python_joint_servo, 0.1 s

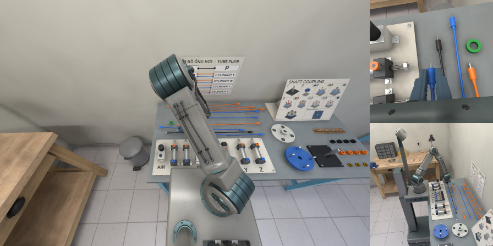R joints -45 44 -42 132 93 61 22, 427 181 83, 3 57 -82, 100 -5 0, 12. Torso joints 608. Base. Head 0 54. Camera -4 149 760, 58 0 -81, 0 -100 0
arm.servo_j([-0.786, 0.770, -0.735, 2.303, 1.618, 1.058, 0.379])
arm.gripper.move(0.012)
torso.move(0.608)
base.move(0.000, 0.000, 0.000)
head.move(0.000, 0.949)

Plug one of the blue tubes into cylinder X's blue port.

arm.servo_j([-1.053, 0.662, -0.894, 2.272, 1.355, 0.827, 0.848])
arm.gripper.move(0.000)
torso.move(0.607)
